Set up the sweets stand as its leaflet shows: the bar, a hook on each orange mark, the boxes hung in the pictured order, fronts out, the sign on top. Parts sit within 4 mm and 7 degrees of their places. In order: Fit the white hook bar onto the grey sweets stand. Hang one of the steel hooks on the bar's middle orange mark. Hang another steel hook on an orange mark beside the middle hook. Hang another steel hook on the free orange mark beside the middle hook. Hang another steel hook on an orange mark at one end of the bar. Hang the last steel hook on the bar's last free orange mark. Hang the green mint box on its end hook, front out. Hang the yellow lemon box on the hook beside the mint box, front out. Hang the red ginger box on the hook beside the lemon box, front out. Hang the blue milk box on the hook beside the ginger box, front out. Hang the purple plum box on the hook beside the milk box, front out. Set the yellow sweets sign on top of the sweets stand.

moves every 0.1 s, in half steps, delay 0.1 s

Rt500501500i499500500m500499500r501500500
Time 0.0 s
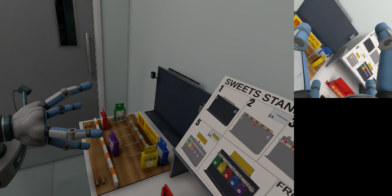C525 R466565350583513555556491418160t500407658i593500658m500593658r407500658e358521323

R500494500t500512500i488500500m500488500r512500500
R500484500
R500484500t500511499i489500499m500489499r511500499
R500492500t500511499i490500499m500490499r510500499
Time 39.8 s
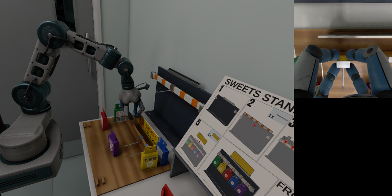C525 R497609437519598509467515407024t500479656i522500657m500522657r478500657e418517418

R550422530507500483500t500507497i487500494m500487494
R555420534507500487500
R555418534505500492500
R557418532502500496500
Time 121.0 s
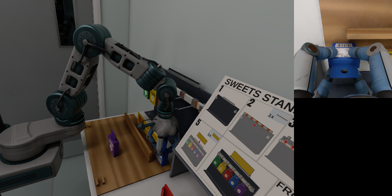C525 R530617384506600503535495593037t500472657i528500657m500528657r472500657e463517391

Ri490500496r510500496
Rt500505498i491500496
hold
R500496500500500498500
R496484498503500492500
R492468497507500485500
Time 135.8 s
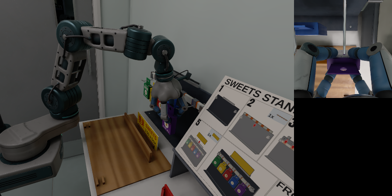C525 R533581390524596512469519407037t500472656i527500656m500528656r472500656e449516396

R529502510500500502500
R521502508
R517504507502500498500
R515506509
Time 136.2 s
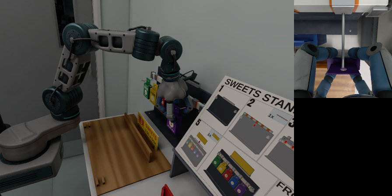C525 R539582392524596512468520407037t500472656i527500656m500528656r472500656e454517395

R515506509502500496500
R517506507502500494500
R517504507505500490500
R519502509509500483500
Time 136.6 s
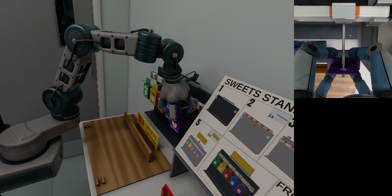C525 R542583393528595514469523408037t500472656i527500656m500528656r472500656e455518396

R521500508510500477500
R523500510512500475500
R523498510512500473500
R521498508512500475500i493499497m499492497r509499496
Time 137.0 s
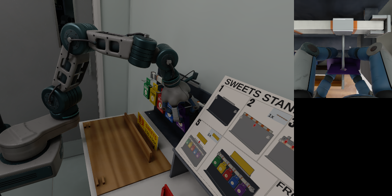C525 R548583396544587522475535410037t500472656i527500656m500528656r472500656e451517396

R514502505507500483500i493499497m499492497r509499496
R508506503503500492500i493499497m499492497r509499496
Ri493499497m499492497r509499496
R500500500i493499497m499492497r509499496
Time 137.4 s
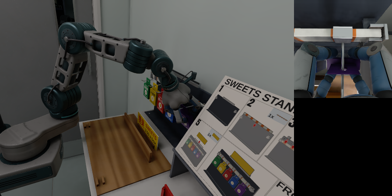C525 R550583397551583525477540411037t500472656i527500656m500528656r472500656e450517396

Ri493499497m499492497r509499496
Rm499492497r509499496
Rt500503499i495499499m499494498r507499498
Rt500501499i498500499m500498499r502500499
Rt500499500i501500500m500501500r499500500
Rt500497500i503500500m500503500r497500500
Rt500495500i505500500m500505500r495500500
Rt500492501i508500501m500508501r492500501
Rt500493501i507500501m500507501r493500501
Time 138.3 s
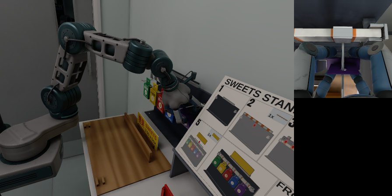C525 R550583397551583525477540411046t500468656i532500656m500533656r468500656e450517396

Rt500496501
hold
hold
hold
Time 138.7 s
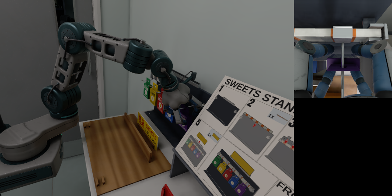C525 R550583397551583525477540411057t500462657i537500657m500538657r462500657e450517396

R496500498t500498500i503500500m500502500r498500500
R492498497i504500500
R490498495i502500500
R490498495
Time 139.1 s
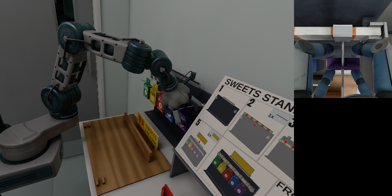C525 R549583396551582525477541411060t500460657i540500657m500540657r461500657e449516396

R492496495
R492490497
R492482497
R494476496
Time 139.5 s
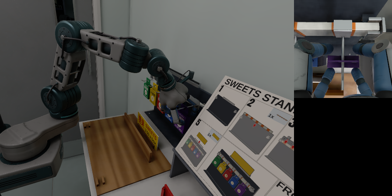C525 R547582395551582525477540411061t500460657i540500657m500540657r460500657e447515396

R496466496
R496456498
R496454498
R498458498
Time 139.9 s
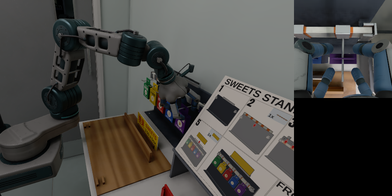C525 R546574395551582525477540411061t500460657i540500657m500540657r460500657e446514395

R500476500
hold
hold
hold
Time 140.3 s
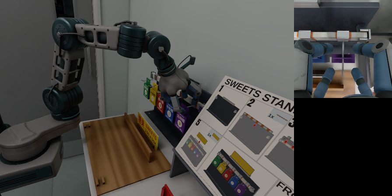C525 R545569395551583525477540411061t500460657i540500657m500540657r460500657e446514395

R478492502492486499500t500506500i495500500m500495500r505500500
R452484508482470495500t500512500i489500500m500489500r511500500
R425478516471454490500t500512500i489500500m500489500r511500500
R409482521463442489500t500505500i489500500m500489500r511500500
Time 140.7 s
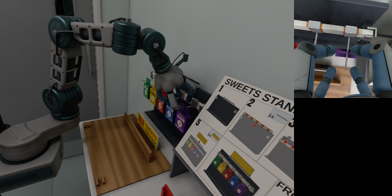C525 R536567396549584524497529404042t500471658i531500657m500531657r469500657e438512398

R404498529459434491500t500505500i496500500m500496500r505500500
R409518539457430491500i496500500m500496500r504500500
R423544548457430491500t500503499i497500499m500497499r503500499
R440564553461434493500t500501500i498500500m500498500r501500500
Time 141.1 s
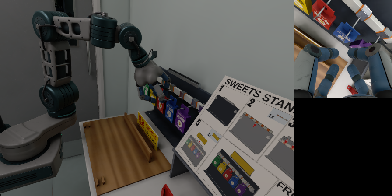C525 R517570404545587522546498411031t500475657i525500657m500525657r475500657e422510407

R460580553466442497500t500503499i497500499m500497499r504500499
R476590552472448496500t500499500i501500500m500501500r499500500
R488596553476454496500t500499501i500500501m500500501r499500501
R498596550478462498500t500499501i501500501e519512511
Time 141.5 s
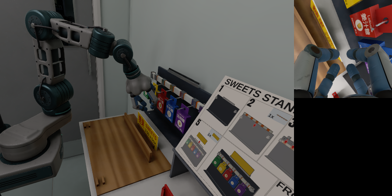C525 R511589415540590520576480439030t500476657i524500657m500524657r476500657e418510410

R505592546482466497500
R505584542486470497500
R508568531488478497500
R506550524492486499500
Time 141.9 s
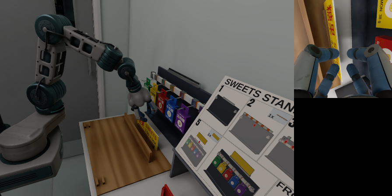C525 R512607424537591518587473460030t500476658i525500657m500524658r475500658e425513412

R503524514496492498500
hold
hold
hold
R500516500
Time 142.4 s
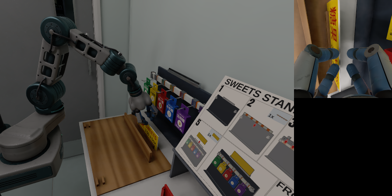C525 R513610426537591517589471463030t500476658i525500657m500524658r475500658e427514413

R500532500
R500538500500502500500
R500536500
R498536500
